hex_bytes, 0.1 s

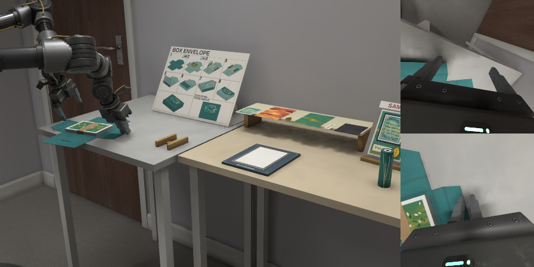R -304 559 1687, 25 90 35, 85 -4 -52, 14. L -560 527 1902, 18 91 39, 37 -42 83, 110. Base. Camera 576, -1 33 95, 100 3 0

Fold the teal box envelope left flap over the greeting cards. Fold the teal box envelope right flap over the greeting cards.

800800800800800800DD880280D7E27F07A47D5000800800800
